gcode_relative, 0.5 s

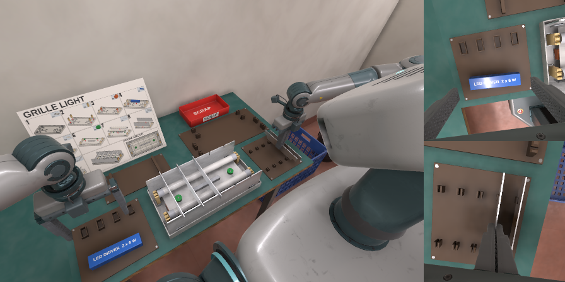R 433 -365 44, 0 0 -100, 3 -100 0, 1. L 394 343 167, 0 0 -100, 0 -100 0, 128. Base. Camera 54 221 734, 57 -37 -73, -51 -86 3

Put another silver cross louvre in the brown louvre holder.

T1 G91 G1 X-0.5 Y0.4 Z-16.0 A0.0 B-0.4 C0.0 S21.9
